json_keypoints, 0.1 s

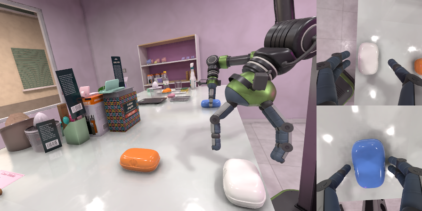R 284 -429 26, 6 -6 -100, -71 -70 0, 87, tips 0 -53 145, 12 52 147, -12 52 147. L 668 89 91, 37 22 -90, 66 -74 9, 88, tips 0 53 146, 12 -52 146, -12 -52 146. Camera 923 284 264, -37 -90 -23, -90 41 -12
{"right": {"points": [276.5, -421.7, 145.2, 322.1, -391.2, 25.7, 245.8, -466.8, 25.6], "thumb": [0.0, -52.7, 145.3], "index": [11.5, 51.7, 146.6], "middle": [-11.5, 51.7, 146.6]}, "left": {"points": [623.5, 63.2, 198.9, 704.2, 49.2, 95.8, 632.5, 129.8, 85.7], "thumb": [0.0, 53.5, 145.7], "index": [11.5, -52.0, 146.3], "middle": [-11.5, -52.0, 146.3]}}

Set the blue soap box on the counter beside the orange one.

{"right": {"points": [276.6, -421.7, 143.5, 318.8, -394.6, 24.0, 249.3, -463.4, 23.9], "thumb": [0.0, -47.4, 145.3], "index": [11.5, 47.2, 146.6], "middle": [-11.5, 47.2, 146.6]}, "left": {"points": [623.5, 63.1, 198.9, 704.2, 49.1, 95.9, 632.5, 129.7, 85.7], "thumb": [0.0, 54.0, 145.1], "index": [11.5, -52.3, 146.3], "middle": [-11.5, -52.3, 146.3]}}
